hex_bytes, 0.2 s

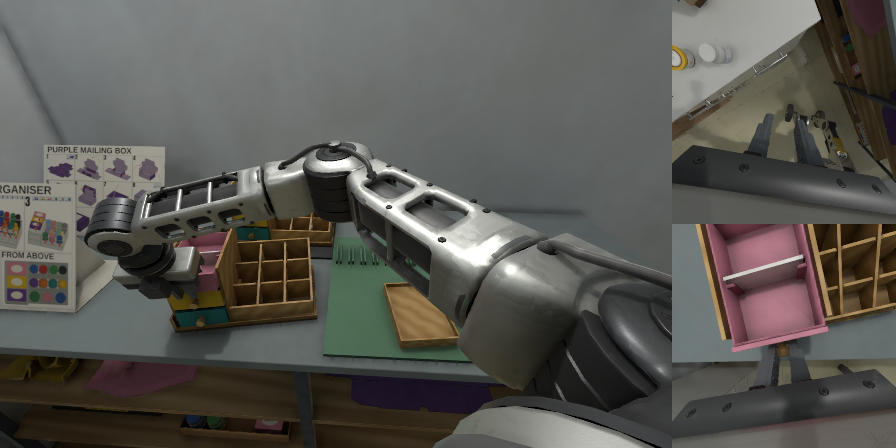R -285 381 377, -4 93 37, 99 0 11, 15. L -495 202 -57, 0 100 0, 74 0 68, 30. Base. Head -43 31. Camera 1360, 0 52 85, 100 0 0

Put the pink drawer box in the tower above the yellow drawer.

857800827800800800FFF800800800800800800BA2800800800800800
